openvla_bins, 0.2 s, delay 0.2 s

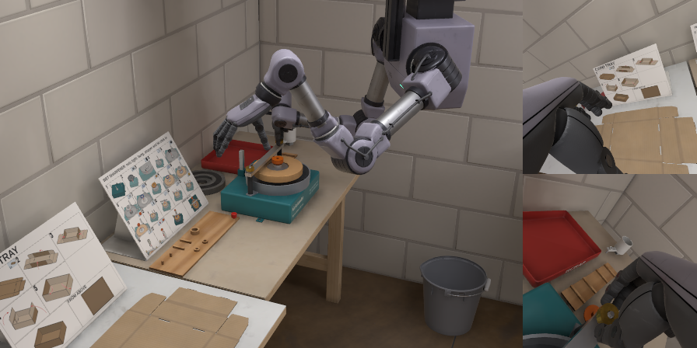R 64 -127 2639, 1 90 43, 8 -43 90, 23, tips 14 27 124, 22 64 125, 5 65 125, -12 43 56, -28 40 51. L -45 -66 1713, 1 90 43, 99 -6 10, 96, tips 15 12 123, 26 -105 124, 5 -106 125, -16 -106 122, -40 -102 103. Base. Camera 1202, -1 -90 -43

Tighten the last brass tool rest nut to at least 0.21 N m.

128 129 128 127 55 94 67 128 127 127 128 129 127 128 129 128 128 128 128 128 128 128 128 128 128 128 128 128 255 128 128 128 128 128 128 128 128 128 128 128 128 128 128 128 128 128 128
